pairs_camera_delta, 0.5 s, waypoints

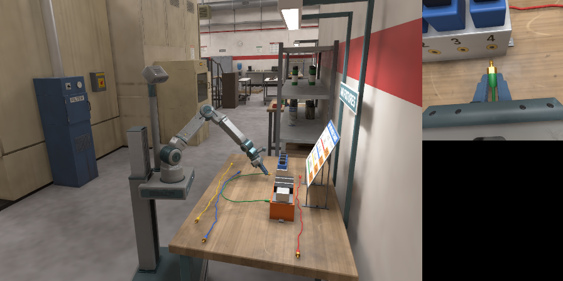R 369 216 1905, 59 80 6, -28 27 -92, 14. Base. Camera 800, -3 -96 -28

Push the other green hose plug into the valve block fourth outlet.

position x=+17 y=-4 z=-10 rotation rx=+0.0 ry=-0.1 rz=+0.0 grip=-14 | base forward=+0 left=+0 turn_left=+0.0
